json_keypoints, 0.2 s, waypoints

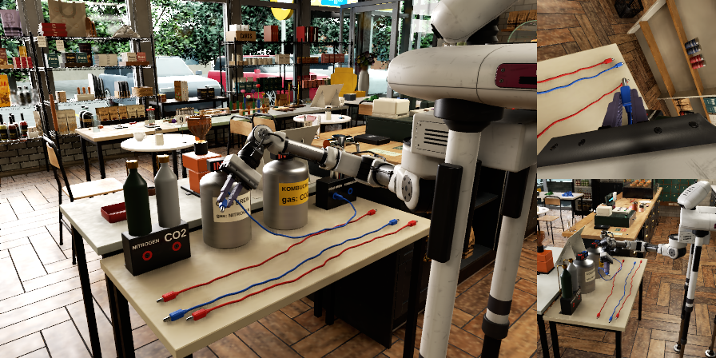R 690 257 239, -20 73 -66, 25 69 68, 16. Base. Camera -198 815 614, 75 -60 -29, -63 -78 -1
{"arm": {"points": [713.3, 170.1, 318.0, 685.3, 245.0, 226.7, 694.2, 269.4, 251.0]}, "base": [0.0, 0.0, 0.000]}

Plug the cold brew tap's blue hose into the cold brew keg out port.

{"arm": {"points": [722.5, 137.2, 353.8, 710.7, 216.3, 263.8, 710.7, 230.2, 278.2]}, "base": [-0.4, -0.1, 0.000]}
